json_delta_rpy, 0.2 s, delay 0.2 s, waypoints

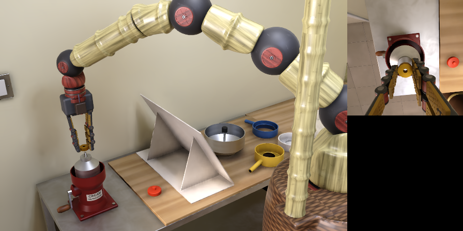R 594 539 1026, 0 -1 -100, 6 -100 1, 28. Camera -569 737 1656, 82 -37 -43, -43 -90 -3

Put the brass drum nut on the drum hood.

{"arm": {"position": {"x": -0.3, "y": -0.4, "z": -8.2}, "rotation": {"roll": 0.1, "pitch": 0.0, "yaw": 0.0}, "grip": 0.00}}
